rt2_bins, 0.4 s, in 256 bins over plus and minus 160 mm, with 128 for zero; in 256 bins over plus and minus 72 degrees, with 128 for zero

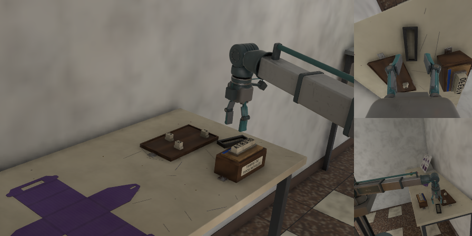R 770 -223 73, -1 0 -100, -97 23 1, 54. Base. Camera 19 989 659, 59 -71 -38, -75 -66 8

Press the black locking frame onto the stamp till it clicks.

0 129 126 123 128 129 128 112 128 128 128
